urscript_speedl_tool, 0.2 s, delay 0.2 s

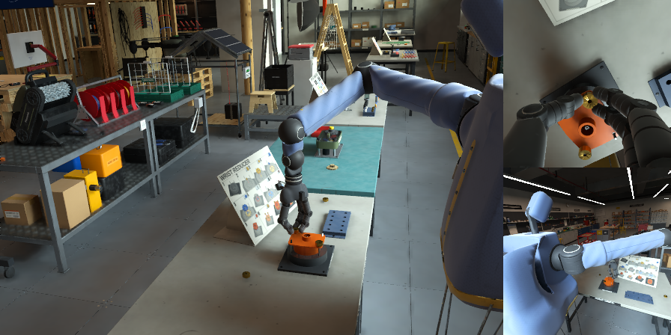R 117 769 1494, 0 100 1, 79 0 61, 14, tips 0 -18 176, 15 18 177, -15 19 177. Base. Camera 871, -2 33 94, 100 5 0

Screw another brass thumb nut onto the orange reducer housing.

speedl(in_tool([0.010, 0.000, 0.001, 0.01, 0.01, 1.81]), a=5)
rq_move(255)
set_thumb([0.000, 0.000, 0.000])
set_index([0.000, -0.008, -0.002])
set_middle([0.000, -0.007, -0.004])
set_base([0.000, 0.000, 0.00])
